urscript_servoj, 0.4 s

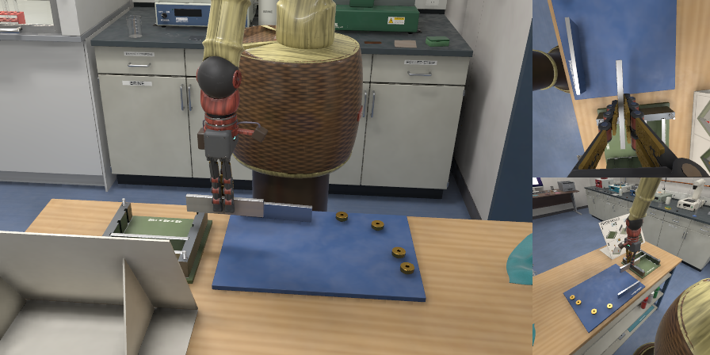R joints 93 31 35 89 2 25 76, 1 -552 112, 1 0 -100, 15 -99 0, 10. Torso joints 421. Base. Camera 407 -1542 749, -26 84 -48, 95 30 0
servoj([1.6310, 0.5393, 0.6068, 1.5594, 0.0278, 0.4333, 1.3321])
rq_move(236)
set_torso([0.421])
set_base([0.000, 0.000, 0.0000])

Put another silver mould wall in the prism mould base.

servoj([1.7916, 0.6034, 0.5676, 1.4673, 0.0105, 0.4953, 1.1603])
rq_move(255)
